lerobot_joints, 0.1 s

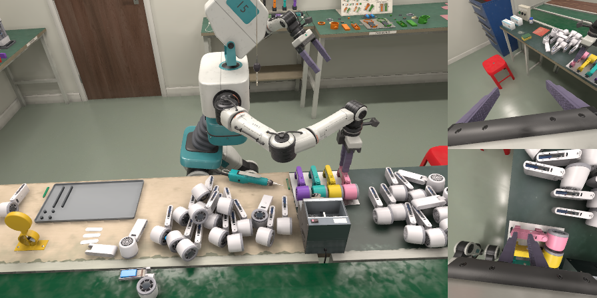R joints 91 56 -82 86 -90 99 -150, 504 -357 823, 0 0 -100, 1 -100 0, 28. L joints 108 50 -70 117 89 -78 39, 492 111 1045, 60 -38 -71, -54 -84 0, 128. Torso joints 205. Base. Camera 95 -1412 1752, -5 79 -61, 100 1 -6
{"right_j1.pos": 90.9, "right_j2.pos": 56.4, "right_j3.pos": -81.8, "right_j4.pos": 86.3, "right_j5.pos": -89.9, "right_j6.pos": 99.1, "right_j7.pos": -150.4, "right_grip.pos": 22, "left_j1.pos": 107.8, "left_j2.pos": 50.3, "left_j3.pos": -70.0, "left_j4.pos": 117.3, "left_j5.pos": 88.5, "left_j6.pos": -78.2, "left_j7.pos": 39.0, "left_grip.pos": 100, "t1.pos": 204.7, "forward.pos": 0.0, "left.pos": 0.0, "turn_left.pos": 0.0}

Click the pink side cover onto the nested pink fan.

{"right_j1.pos": 90.8, "right_j2.pos": 56.4, "right_j3.pos": -81.9, "right_j4.pos": 86.4, "right_j5.pos": -89.9, "right_j6.pos": 98.9, "right_j7.pos": -150.4, "right_grip.pos": 22, "left_j1.pos": 107.8, "left_j2.pos": 50.3, "left_j3.pos": -70.0, "left_j4.pos": 117.2, "left_j5.pos": 88.5, "left_j6.pos": -78.2, "left_j7.pos": 39.0, "left_grip.pos": 100, "t1.pos": 204.6, "forward.pos": -0.3, "left.pos": 0.0, "turn_left.pos": 0.0}
